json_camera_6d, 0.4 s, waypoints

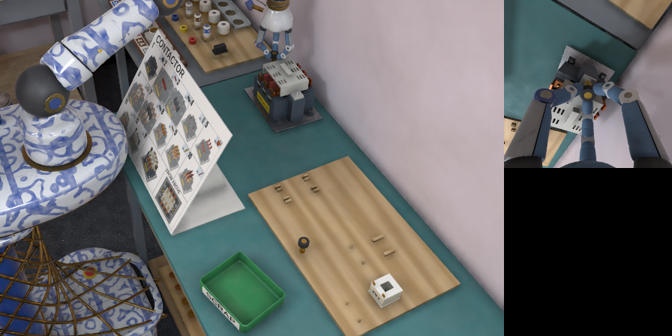R 62 -321 1705, -3 69 73, 92 -27 30, 19, tips 0 -17 147, 15 9 146, -16 9 146. Base. Camera 2006, 4 -68 -73
{"arm": {"position": [0.062, -0.321, 1.705], "rotation": [-0.396, -0.677, 0.620, 0.918, -0.266, 0.295], "gripper": 0.019, "thumb": [0.000, -0.017, 0.147], "index": [0.015, 0.009, 0.146], "middle": [-0.016, 0.009, 0.146]}, "base": [0.000, 0.000, 0.000]}

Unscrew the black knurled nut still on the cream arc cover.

{"arm": {"position": [0.062, -0.321, 1.705], "rotation": [-0.963, -0.214, 0.162, 0.267, -0.695, 0.667], "gripper": 0.005, "thumb": [0.000, -0.003, 0.140], "index": [-0.001, -0.001, 0.137], "middle": [0.000, 0.001, 0.138]}, "base": [0.000, 0.000, 0.000]}
